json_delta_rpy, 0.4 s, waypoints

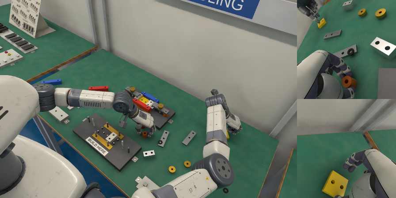R 712 -447 42, 0 0 -100, 36 -93 0, 58, tips 15 10 124, 24 84 126, 7 84 126, -10 40 66, -22 39 59. L 533 -91 24, 0 0 -100, -34 94 0, 18, tips 15 -29 124, 24 -62 126, 6 -63 125, -10 -40 64, -21 -39 58. Base. Camera -2 -305 832, 66 25 -70, 40 -92 4

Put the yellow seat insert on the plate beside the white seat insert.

{"right": {"position": {"x": -0.4, "y": 0.2, "z": 0.6}, "thumb": {"thumb_x": 0.0, "thumb_y": -0.2, "thumb_z": 0.0}, "index": {"index_x": 0.0, "index_y": 0.2, "index_z": 0.0}, "middle": {"middle_x": 0.0, "middle_y": 0.1, "middle_z": 0.0}, "ring": {"ring_x": 0.0, "ring_y": 0.1, "ring_z": -0.5}, "little": {"little_x": 0.4, "little_y": -0.2, "little_z": 0.2}}, "left": {"position": {"x": -64.2, "y": 12.5, "z": 42.4}, "grip": 0.03, "thumb": {"thumb_x": 1.1, "thumb_y": -9.6, "thumb_z": -2.6}, "index": {"index_x": -0.8, "index_y": 4.8, "index_z": -1.0}, "middle": {"middle_x": 0.0, "middle_y": 4.6, "middle_z": -1.4}, "ring": {"ring_x": 0.0, "ring_y": 0.1, "ring_z": -4.3}, "little": {"little_x": 1.2, "little_y": -1.0, "little_z": -3.7}}, "base": {"forward": 0.0, "left": 0.1, "turn_left": 0.0}}
